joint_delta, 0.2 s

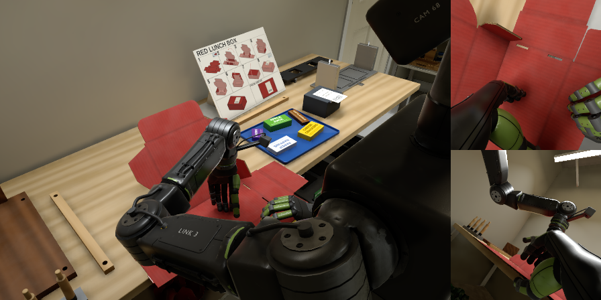R joints -30 13 -11 114 119 -41 -113, 300 -29 822, 54 70 -47, 29 38 88, 31, tips 15 23 125, 21 69 125, 4 70 125, -13 70 122, -27 72 109. L joints 65 14 -75 91 66 -99 39, 394 13 849, -50 34 -80, -67 43 60, 96, tips 16 12 123, 21 -103 125, 4 -103 125, -12 -107 122, -28 -104 102. Torso joints 402. Base. Camera -58 435 1482, 61 -54 -58, -68 -73 -3

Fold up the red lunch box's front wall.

R501527478560455577567488t500501500i500500500m500500500r500500500l500500500 L495495494484503498493500t500499500i501489495m499486498r500500500 B500500500
